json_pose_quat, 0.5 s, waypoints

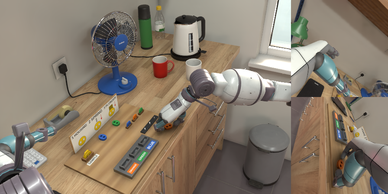R 685 -326 14, 28 -20 -94, 66 75 4, 27, tips 24 25 133, 25 91 135, 9 54 93. L 814 241 456, 31 -87 -37, -94 -34 1, 119, tips 21 13 152, 30 -130 154, 6 -130 154. Camera 357 549 873, 35 -72 -60, -92 -38 -8
{"right": {"position": [0.685, -0.326, 0.014], "rotation": [0.171, 0.348, 0.921, -0.045], "gripper": 0.027, "thumb": [0.024, 0.025, 0.133], "index": [0.025, 0.091, 0.135], "middle": [0.009, 0.054, 0.093]}, "left": {"position": [0.814, 0.241, 0.456], "rotation": [0.325, 0.679, -0.473, 0.457], "gripper": 0.119, "thumb": [0.021, 0.013, 0.152], "index": [0.030, -0.130, 0.154], "middle": [0.006, -0.130, 0.154]}}

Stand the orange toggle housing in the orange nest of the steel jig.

{"right": {"position": [0.687, -0.326, 0.013], "rotation": [0.166, 0.348, 0.921, -0.045], "gripper": 0.020, "thumb": [0.024, 0.030, 0.133], "index": [0.025, 0.086, 0.135]}}
